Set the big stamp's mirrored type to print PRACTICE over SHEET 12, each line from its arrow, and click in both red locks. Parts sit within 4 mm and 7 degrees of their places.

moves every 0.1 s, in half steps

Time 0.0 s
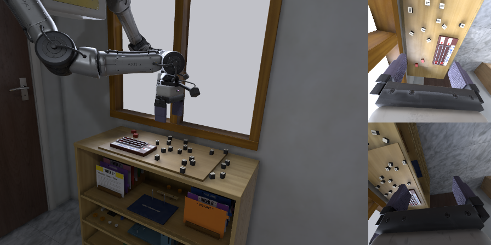C517 R488558445500600500452500412094e408510427 L479559551500600500452500412094e432503618

hold
B500500502
B500499507
B500497515
B500496523
B500495530
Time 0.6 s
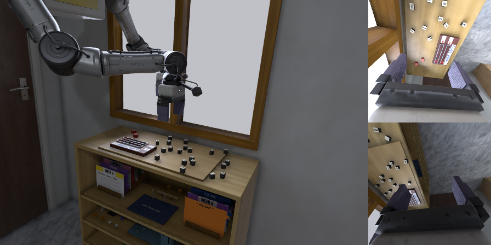C517 R490558449500600500455500411094e411510428 L476559554500600500455500411094e427503619

B500494537
B500492543
B499491550
B499490556
B499488562
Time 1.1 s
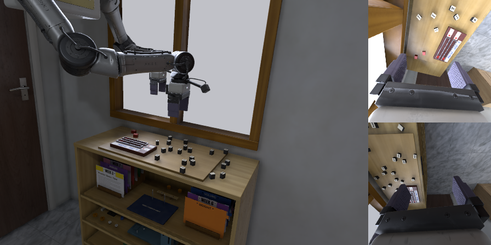C517 R496558465500600500470500404094e422510431 L465559567500600500471500404094e406503623

B498487567
B496486572
B495486576
B495485579
B494484582
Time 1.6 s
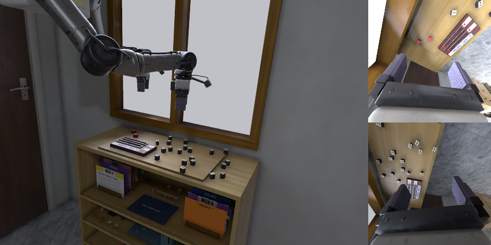C517 R498558489500600500494500400094e436510440 L444559581500600500494500400094e370503620

B492483585
B491484586
B490484587
B489485587
B488486587
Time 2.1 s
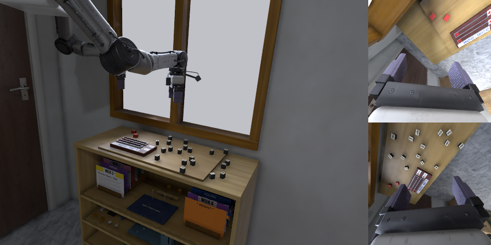C517 R490558521500600500525500403094e446510455 L411559592500600500525500403094e327503606

B487487585
B487488584
B487489581
B487491578
B487493574
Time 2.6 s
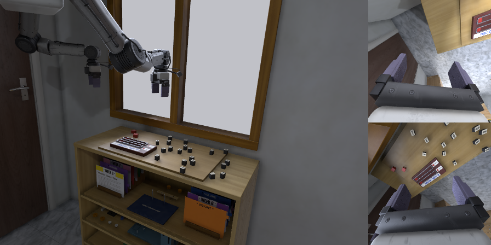C517 R468558551500600500555500417094e447510472 L370559592500600500556500417094e289503581

B488494570
B489494565
B490495560
B491497554
B492498548
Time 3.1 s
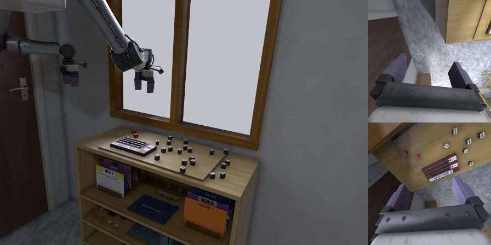C517 R445558569500600500573500432094e444510487 L340559585500600500573500432094e264503556

B493498542
B494499535
B495499527
B497499520
B498500513
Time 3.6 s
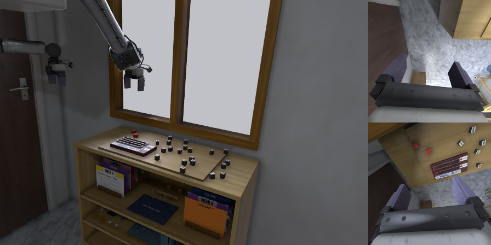C517 R432558576500600500581500441094e440510495 L326559580500600500581500441094e254503542

hold
hold
hold
hold
hold
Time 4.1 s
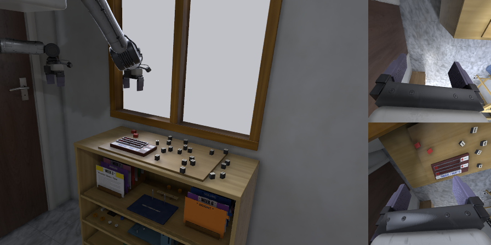C517 R431558577500600500581500442094e440510495 L325559579500600500581500442094e253503541

hold
hold
L500502500
R500498500e503506500 L500506500e500506500
Re503510500 L500510500e500512500
Re503514500 L500514500e500516500
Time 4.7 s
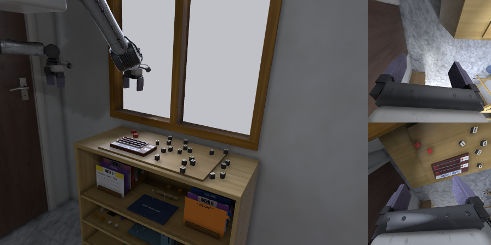C517 R431558577500600500581500442094e440511495 L325561579500600500581500442094e253504541

Re504516501 L500518500e500518500
Re504520501 L500524500e500524500
Re506524503 L500526500e500528500
Re506526503 L500530500e500530500
Re507530504 L500534500e499534501
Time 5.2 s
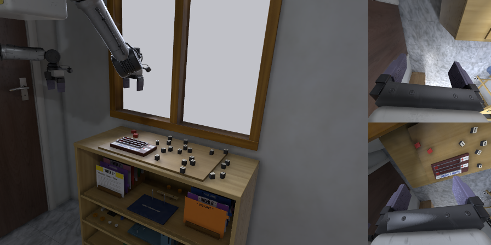C517 R431558577500600500581500442094e441517496 L325568579500600500581500442094e253511541

Re507532504 L500536500e499536501
Re506534506 L500538500e500540500
Re506534506 L500540500e500540500
Re507534507 L500544500e500542500
Re507534507 L500544500e500544500
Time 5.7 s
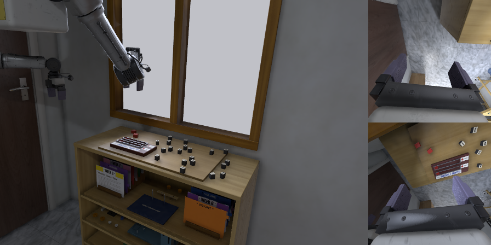C517 R431558577500600500581500442094e443526497 L324579579500600500581500442094e253521541

Re506534508 L500544500e501544499
Re504532510 L500546500e501544499
Re504532510 L500546500e501542499
Re504530510 L500546500e500542500
Re506530511 L500546500e500542500
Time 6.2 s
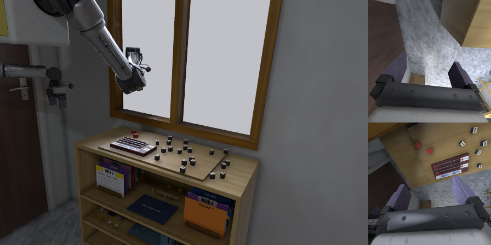C517 R431558577500600500581500442094e445534499 L324591579500600500581500442094e253533540

Re506530511 L500544500e500542500
Re516524512 L500542500e500542500
Re530514512 L500540500e500542500
Re537508513 L500538500e500542500
Re536508512 L501536499e499542501
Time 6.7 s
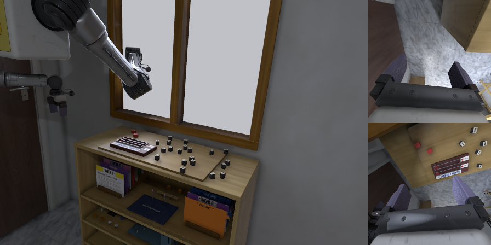C517 R431558577500600500581500442094e450540502 L324602579500600500581500442094e253544540

Re530510512 L500534500e497540503
Re526508511 L500530500e499536501
Re520506508 L500526500e500528500
R500502500e516504507 L500522500e500522500
Re513502504 L500518500e500518500
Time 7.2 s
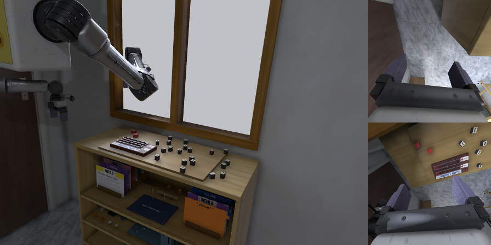C517 R431558577500600500581500442094e456542505 L325609579500600500581500442094e253552541

L500514500e500514500
L500510500e500510500
hold
hold
L500502500
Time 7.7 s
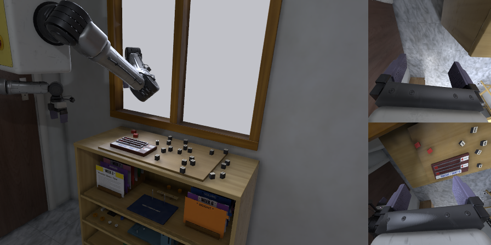C517 R431558577500600500581500442094e457542506 L324610579500600500581500442094e253554541

hold
hold
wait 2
R500500500e507496501 L500504500
Re511496503 L500510500
Re511498505 L500514500e500514500
